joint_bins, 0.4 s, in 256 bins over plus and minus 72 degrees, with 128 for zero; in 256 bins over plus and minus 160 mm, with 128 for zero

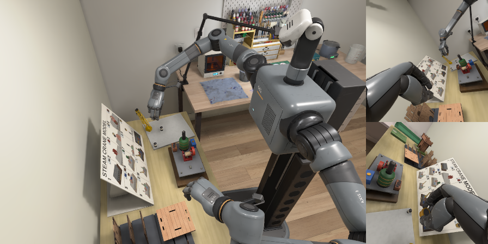R joints 63 89 -81 96 -51 42 113, 550 -266 192, 10 -5 -99, 43 90 -1, 18, tips 17 29 123, 25 63 125, 6 63 125, -13 42 57. L joints -19 67 20 115 -61 58 127, 436 263 296, 20 -36 -91, -54 74 -41, 4, tips 17 -36 124, 24 -57 124, 6 -56 125, -13 -57 121. Torso joints 698. Base. Camera 525 620 948, -9 -73 -68, -99 13 -1

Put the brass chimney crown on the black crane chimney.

135 136 129 153 121 129 139 8 128 128 128 128 128 128 128 128 128 128 128 128 128 128 128 128 128 128 128 10 128 128 128 128 128 128 128 128 128 128 128 128 128 128 128 128
